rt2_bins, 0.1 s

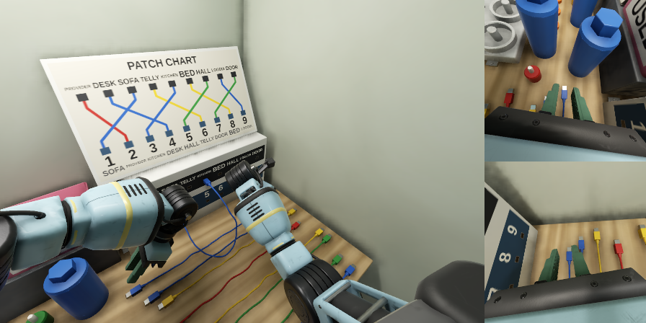R 625 -320 96, 32 -59 -74, -89 -46 -2, 25. L 488 119 99, -12 66 -74, 99 16 -2, 25. Base. Head -22 34. Camera 142 -33 602, 77 -31 -56, -37 -93 0

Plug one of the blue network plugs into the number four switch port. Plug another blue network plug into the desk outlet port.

0 131 129 117 128 128 120 197 131 129 117 127 127 136 197 128 128 128 128 128
